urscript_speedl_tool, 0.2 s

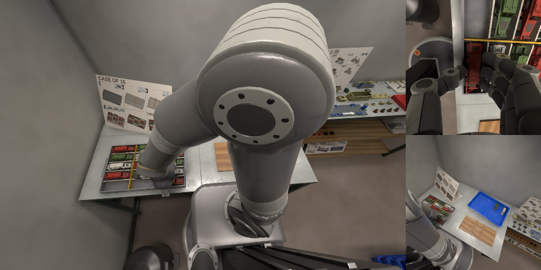R -159 707 203, -4 99 9, -8 -10 99, 26, tips 0 -25 175, 30 24 178, 0 24 178, -30 24 178. Base. Head -5 57. Camera 770, 0 84 54, 100 0 0

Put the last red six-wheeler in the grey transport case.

speedl(in_tool([-0.004, 0.058, -0.108, 0.00, 0.00, 0.00]), a=5)
rq_move(208)
set_thumb([0.000, -0.006, 0.000])
set_index([0.000, 0.000, 0.000])
set_middle([0.000, 0.007, 0.001])
set_ring([0.000, 0.007, 0.001])
set_base([0.000, 0.000, 0.00])
set_head([0.00, 0.00])
